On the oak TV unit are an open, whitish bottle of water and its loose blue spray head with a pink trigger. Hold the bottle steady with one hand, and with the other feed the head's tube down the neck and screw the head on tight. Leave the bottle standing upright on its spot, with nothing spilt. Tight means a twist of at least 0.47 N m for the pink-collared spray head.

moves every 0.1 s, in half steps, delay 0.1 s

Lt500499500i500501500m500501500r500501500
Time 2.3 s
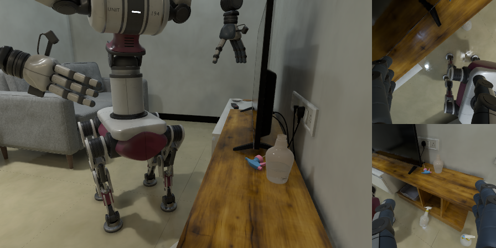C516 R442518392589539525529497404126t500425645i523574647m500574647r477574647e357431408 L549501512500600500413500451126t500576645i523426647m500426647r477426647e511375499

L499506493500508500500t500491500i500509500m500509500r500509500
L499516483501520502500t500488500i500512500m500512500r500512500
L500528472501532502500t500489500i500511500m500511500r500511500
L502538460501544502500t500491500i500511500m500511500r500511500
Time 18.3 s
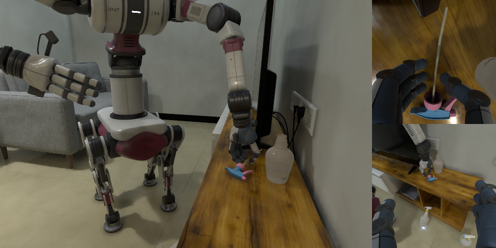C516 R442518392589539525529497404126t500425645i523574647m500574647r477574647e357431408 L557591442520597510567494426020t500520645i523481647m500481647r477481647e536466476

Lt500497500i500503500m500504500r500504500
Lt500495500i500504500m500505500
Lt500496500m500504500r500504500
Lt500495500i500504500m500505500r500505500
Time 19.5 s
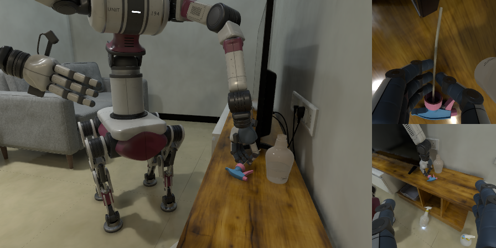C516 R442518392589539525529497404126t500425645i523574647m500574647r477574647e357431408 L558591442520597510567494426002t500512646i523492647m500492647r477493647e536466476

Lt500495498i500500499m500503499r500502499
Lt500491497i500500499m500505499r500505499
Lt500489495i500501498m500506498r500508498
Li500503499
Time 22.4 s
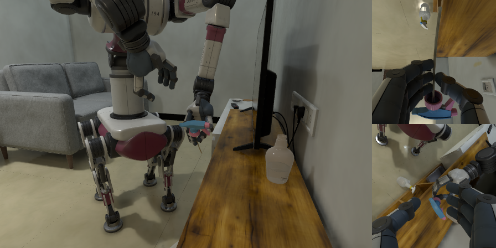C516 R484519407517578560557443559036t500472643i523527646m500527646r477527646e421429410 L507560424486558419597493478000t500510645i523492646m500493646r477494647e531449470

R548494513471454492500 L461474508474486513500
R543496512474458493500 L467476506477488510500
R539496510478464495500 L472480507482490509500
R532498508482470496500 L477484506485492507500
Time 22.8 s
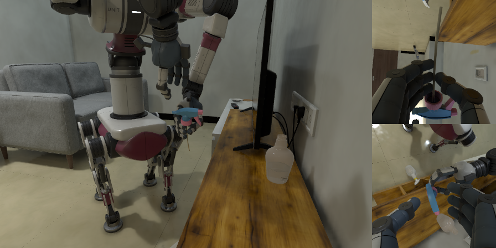C516 R493519409504588547533454583045t500468645i523530646m500530646r477530646e432427416 L500555425490543410599498488000t500510645i523492646m500493647r477494647e531455470

R528498506485474497500 L484490505488494504500
R522498505488480497500 L491494502
R515498503490486497500
R507500502496492498500 L500500500498500501500
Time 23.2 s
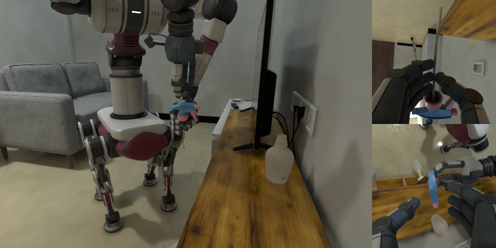C516 R498518410499592539518462591045t500468645i523530646m500530646r477530646e438426420 L498553426492538408600500491000t500510645i523492646m500493647r477494647e531457471

hold
R500502500500500500500
hold
hold
R499514506t500502500i500499500m500499500r500499500
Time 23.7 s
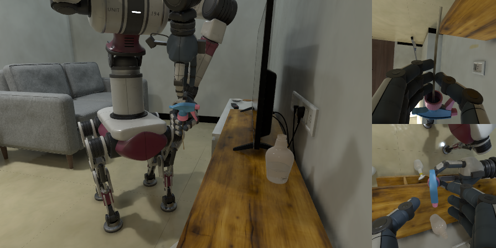C516 R498518410498592538517462591045t500468645i523530646m500530646r477530646e438426420 L498553426492538408600500491000t500510645i523492646m500493647r477494647e531458471

R500530513497502500500t500507499i500497500m500497500r500497500
R499542518t500501500i500499500m500499500r500499500
R501544520t500509498i500495499m500495499r500495499
R499542518t500501500i500497500m500497500r500497500
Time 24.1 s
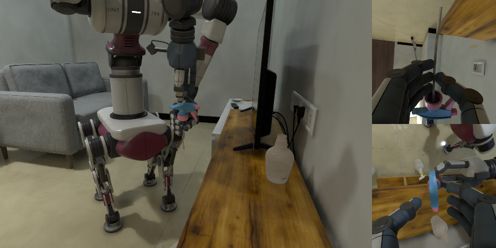C516 R498525412499593537518464591040t500471644i523529646m500529646r477529646e439429421 L498553426492538408600500491000t500510645i523492646m500493647r477494647e531458471

R500536516t500507499i500497500m500497500r500497500
R499530511499502498500t500499501i500500501m500500501r500500501
R499522508t500505500i500498500m500498500r500498500
R499512506t500497501i500500501m500500501r500500501 Lm500506497
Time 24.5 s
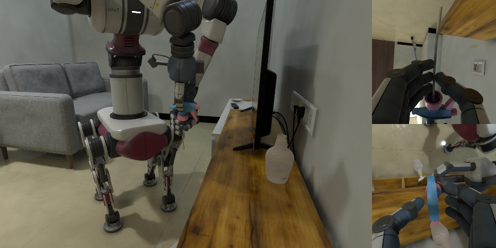C516 R498532415500593537518464591033t500475644i523526646m500526646r477526646e440432421 L498553426492538408600500491000t500510645i523492646m500493647r477494647e531458471

hold
Ri500501500m500501500r500501500
Rt500504501i500495500m500495500r500495500
Rt500504500i500494499m500494499r500494499
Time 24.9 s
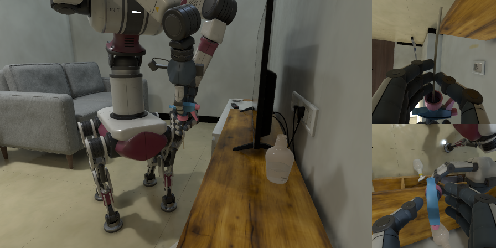C516 R498533416500593537518464591034t500474645i523525647m500525647r477525647e440432421 L498553426492538408600500491000t500510645i523492646m500493646r477494647e531458471

Rt500505500i500494500m500494500r500494500
Rt500505500i500495500m500495500r500495500
Rt500505500i500495500m500495500r500495500
Rt500505500i500495500m500495500r500495500
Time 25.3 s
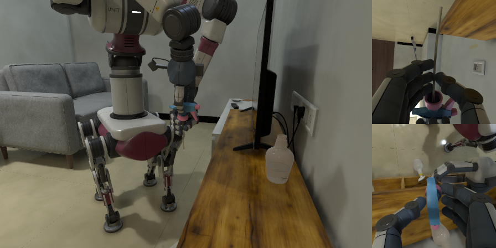C516 R498533416500593537518464591021t500479645i523518647m500518647r477518647e440432421 L498553426492538408600500491000t500510645i523492646m500493646r477494647e531458471

Rt500505500i500495500m500495500r500495500
Rt500505500i500495500m500495500r500495500
Rt500505500i500495500m500495500r500495500
Rt500501500i500495500m500495500r500495500
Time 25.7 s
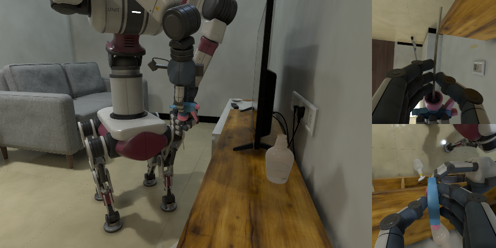C516 R498533416500593537518464591012t500484645i523513647m500513647r477513647e440432421 L498553426492538408600500491000t500510645i523492646m500493646r477494647e531458471

Rt500504498i500498499m500498499r500498499
Rt500513494i500494497m500494497r500494497
Rt500522489i500491495m500491495r500491495
Rt500524488i500489495m500489495r500489495
